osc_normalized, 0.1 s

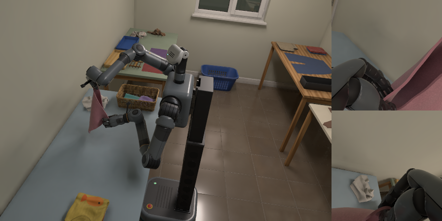R 574 3 1204, -18 -36 -92, 71 -69 13, 0, tips 15 37 124, 24 50 125, 6 50 126, -13 48 121. L 496 50 1000, 78 -45 -42, -50 -87 1, 13, tips 17 -32 124, 25 -62 125, 6 -62 124, -14 -62 121. Base. Camera -18 1423 2098, 7 -82 -57, -98 -15 9

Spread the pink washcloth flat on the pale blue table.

[0.000, 0.000, 0.000, 0.000, 0.000, 0.000, 1.00, 0.000, 0.000, 0.000, 0.000, 0.000, 0.000, 0.000, 0.000, 0.000, 0.000, 0.000, 0.000, 0.004, -0.003, 0.011, 0.000, 0.000, 0.000, 0.95, 0.000, 0.000, 0.000, 0.000, 0.000, 0.000, 0.000, 0.000, 0.000, 0.000, 0.000, 0.000, 0.000, 0.000, 0.000]
